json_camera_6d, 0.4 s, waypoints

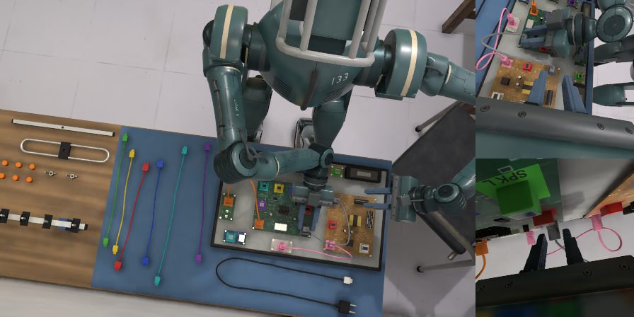R 197 190 1356, -13 95 28, 99 14 -3, 27. L 352 108 1270, -73 5 69, 14 -97 21, 26. Base. Camera 1420, 1 -21 -98
{"right": {"position": [0.197, 0.190, 1.356], "rotation": [0.066, -0.277, 0.958, 0.990, 0.140, -0.027], "gripper": 0.027}, "left": {"position": [0.352, 0.108, 1.270], "rotation": [-0.673, -0.252, -0.695, 0.141, -0.967, 0.213], "gripper": 0.026}, "base": [0.000, 0.000, 0.000]}

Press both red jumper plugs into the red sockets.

{"right": {"position": [0.198, 0.181, 1.353], "rotation": [0.066, -0.277, 0.959, 0.990, 0.141, -0.027], "gripper": 0.027}, "left": {"position": [0.352, 0.108, 1.270], "rotation": [-0.673, -0.251, -0.696, 0.141, -0.967, 0.212], "gripper": 0.026}, "base": [0.000, 0.000, 0.000]}
